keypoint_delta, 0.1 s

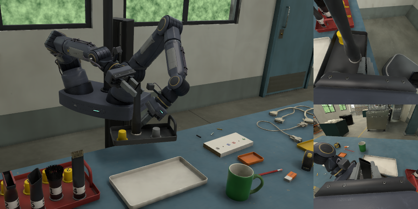R -51 389 1084, 70 42 -57, -64 1 -77, 29. L -42 544 1121, -67 72 -18, -25 1 97, 2. Camera 647, 2 37 93, 100 -5 0

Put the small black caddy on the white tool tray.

R500498500481500478517500523 L500501500503501496501501505
